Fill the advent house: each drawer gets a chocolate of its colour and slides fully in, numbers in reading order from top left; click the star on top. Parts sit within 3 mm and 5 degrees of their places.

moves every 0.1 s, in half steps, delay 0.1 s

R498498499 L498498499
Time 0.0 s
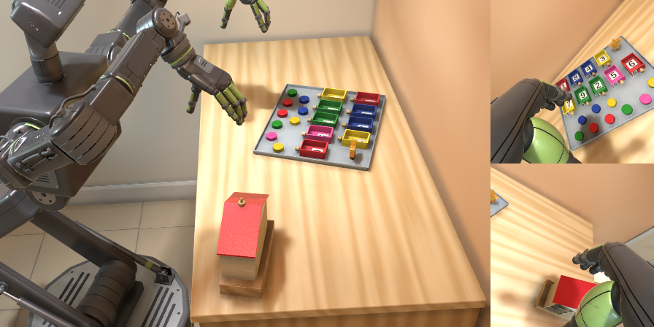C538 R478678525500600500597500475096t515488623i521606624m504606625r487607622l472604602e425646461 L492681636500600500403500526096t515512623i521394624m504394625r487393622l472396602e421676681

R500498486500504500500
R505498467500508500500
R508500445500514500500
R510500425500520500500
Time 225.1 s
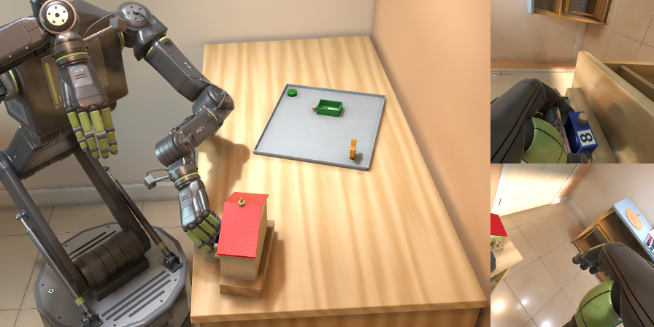C538 R426662484500600500543500410096t515488623i521606624m504606625r487607622l472604602e347636480 L475738486562577488519500598030t515485624i515422625m506456574r490460566l479461559e470714587

Lt501477495i502522495m501500497l501500497
Lt502476495i502523495m500500497r500500497
Lm500500497r500500497l501499498
Lm500500497r500500497l500500498
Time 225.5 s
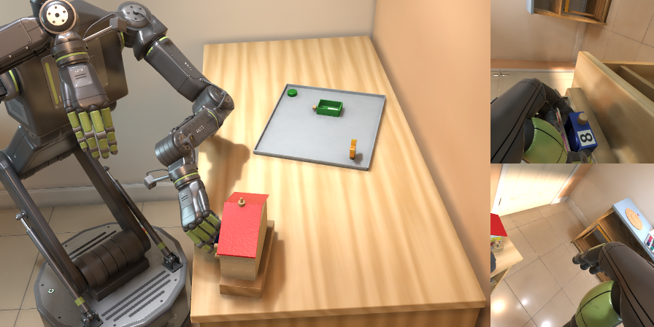C538 R426662484500600500543501410096t515488623i521606624m504606625r487607622l472604602e347636480 L475738486562577488519500598028t515483624i515424625m506456570r491460562l479461556e470714587

Lm500500497r500500497l500500498
hold
Lm500500497r499499498l500499498
hold
L499498502
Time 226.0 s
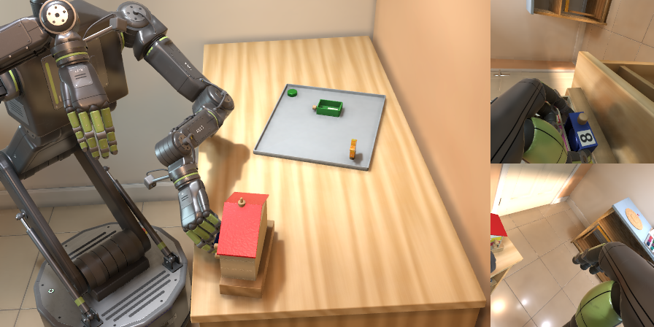C538 R426662484500600500543500410096t515488623i521606624m504606625r487607622l472604602e347636480 L475738486562577488519500598028t515483624i514424625m506456565r490459558l479460553e470714587

Lm500499498r500499498l500499498
hold
hold
L482496505r500498499
L464496510
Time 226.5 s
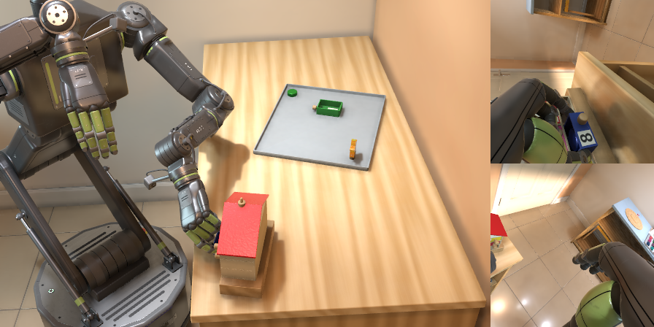C538 R426662484500600500543500410096t515488623i521606624m504606625r487607622l472604602e347636480 L474738486562577488519500598028t515483624i514424625m506455563r490458556l478459551e470714587

L453496512
L449496511
L441496515
L438496528
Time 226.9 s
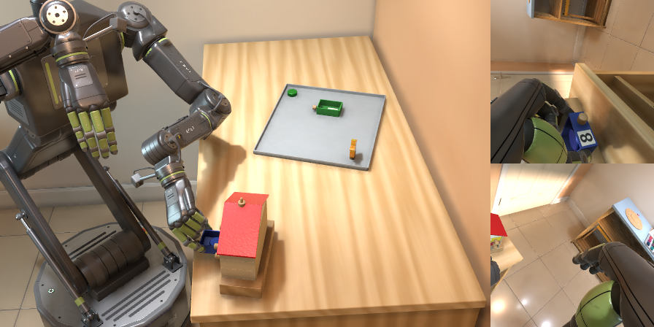C538 R426662484500600500543501410096t515488623i521606624m504606625r487607622l472604602e347636480 L464738488562577487519501598028t515483624i514424625m506455563r490457556l478459551e467717586

L458496558
L487498590500498500500
L510500609e537516581
L525500612e540508590
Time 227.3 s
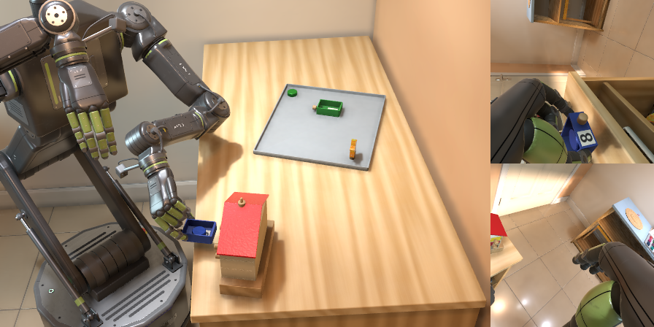C538 R426662484500600500543501410096t515488623i521606624m504606625r487607622l472604602e347635480 L457738502562577487519501598028t515483624i514424625m506455563r490457556l478459551e470721597

L534502610503498499500e538504596
L543504604e535496601
L564506583e536484600
L587508557e534474591
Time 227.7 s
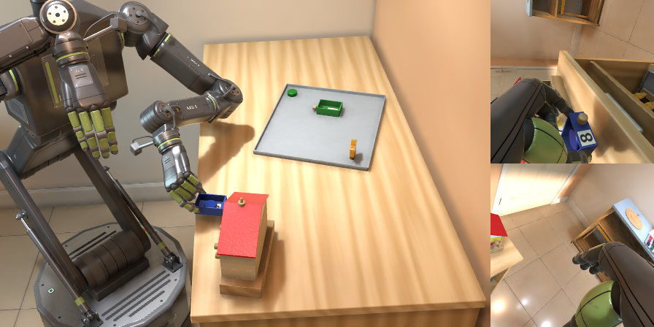C538 R426662484500600500543501410096t515488623i521606624m504606625r487607622l472604602e347635480 L465738525562577488518500598028t515483624i514424625m506455563r490457556l478459551e478721619

L596508529e527470570
L591510512
L565516504500498500500t500476495i503523495
L538524502
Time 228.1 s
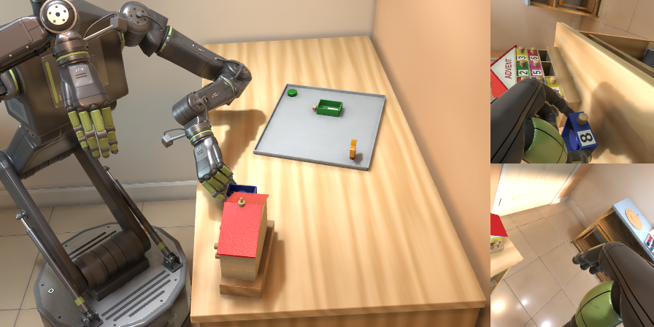C538 R427662484500600500543500410096t515488623i521606624m504606625r487607622l472604602e347635480 L484741530562578489518500598028t515483624i514424625m506455563r490457556l478459551e483716630

L514526500
L503526502t501482497i502518497
L499516502t501494499i501506499
Lt501501500i500499500
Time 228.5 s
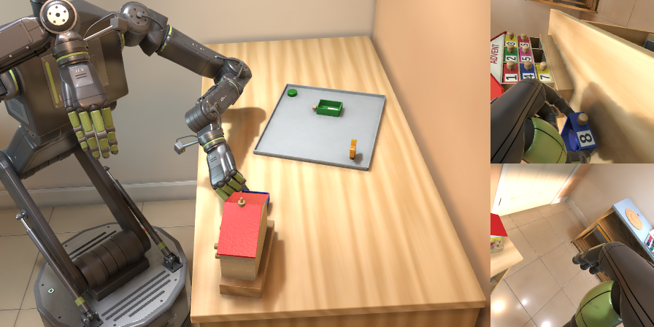C538 R426662484500600500543500410096t515488623i521606624m504606625r487607622l472604602e347635480 L488747530562578489517500599029t514483624i515423625m506455563r490457556l478459551e482717632

Lt501503500i500497500
Lt500505500i500496500
Lt500505500i500496500m500501505r500502504l500500503
Lt500503500m500502507r500501503l500501503
